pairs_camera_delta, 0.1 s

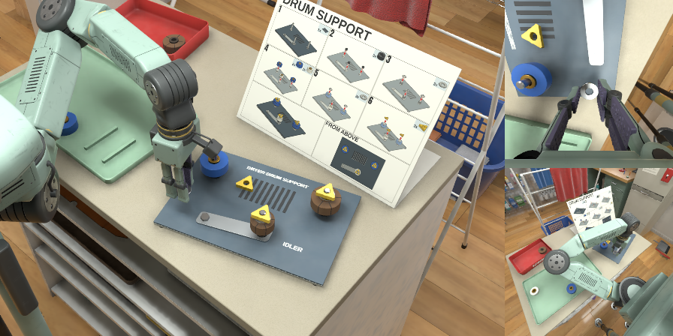R -134 32 1210, 0 68 73, -41 66 -62, 29. Base. Camera 980, 0 -68 -73

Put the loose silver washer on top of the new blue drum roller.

position x=+23 y=-45 z=+3 rotation rx=+0.1 ry=-0.2 rz=+0.1 grip=-29 | base forward=+0 left=+0 turn_left=+0.0
